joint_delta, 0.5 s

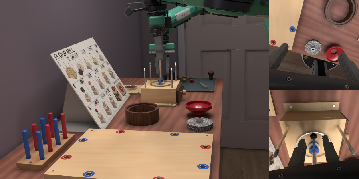R joints 90 36 -101 101 -86 71 -34, 574 -110 923, -2 17 -98, -99 -14 0, 34. L joints 103 57 -94 114 -78 95 -116, 513 276 1069, -5 -1 -100, 13 -99 0, 104. Torso joints 639. Base. Camera 317 1379 1253, 24 -93 -26, -97 -24 -6

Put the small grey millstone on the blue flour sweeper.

R518600482496513569029500 L426534461557490419710500 T502 B500500500
